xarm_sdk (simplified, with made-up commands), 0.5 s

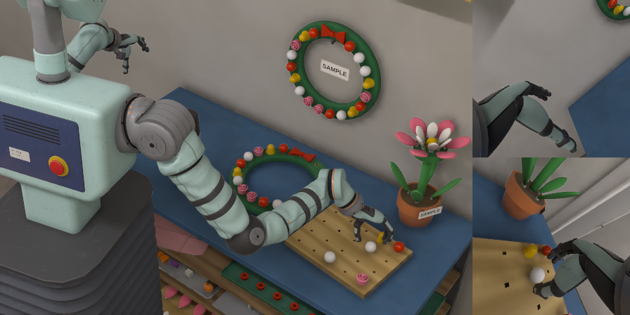R 354 -642 750, -6 -13 -99, 27 -96 11, 51, tips 13 7 104, 20 70 105, 5 71 105. L 570 146 970, 25 -5 -97, -95 16 -26, 81, tips 13 10 103, 18 -89 104, 3 -90 105. Base. Camera -930 -814 2021, 72 31 -63, 39 -92 0
right.set_servo_cartesian([353.8, -642.4, 749.7, 173.8, 5.5, 15.2])
right.set_gripper_position(535)
right.move_thumb(12.7, 7.3, 104.1)
right.move_index(20.0, 70.3, 105.1)
right.move_middle(5.4, 71.0, 105.1)
left.set_servo_cartesian([570.1, 145.6, 970.3, -165.0, -0.1, -99.8])
left.set_gripper_position(850)
left.move_thumb(12.7, 10.3, 103.3)
left.move_index(17.8, -89.0, 104.3)
left.move_middle(3.5, -89.5, 105.3)
base.move(0.0, 0.0, 0.0)

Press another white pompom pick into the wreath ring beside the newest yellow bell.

right.set_servo_cartesian([353.7, -640.9, 735.9, 173.8, 5.5, 15.2])
right.set_gripper_position(416)
right.move_thumb(12.7, 13.3, 104.1)
right.move_index(20.0, 65.3, 105.1)
right.move_middle(5.4, 66.0, 105.0)
left.set_servo_cartesian([569.9, 145.7, 970.4, -165.0, -0.2, -99.8])
base.move(-0.1, 0.0, 0.0)
